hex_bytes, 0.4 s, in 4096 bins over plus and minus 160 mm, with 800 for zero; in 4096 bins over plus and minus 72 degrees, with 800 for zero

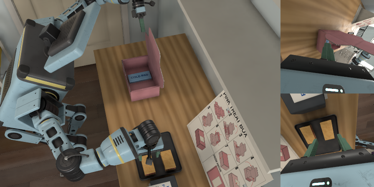R 3 1157 519, -2 100 -2, -98 -2 -22, 64. L -15 1078 1242, 16 74 -65, 17 -67 -72, 0. Base. Camera 1271, -2 80 59, 100 3 0

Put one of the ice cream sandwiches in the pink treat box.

7E0804A848008017ED74E800800800800800800FFF800800800
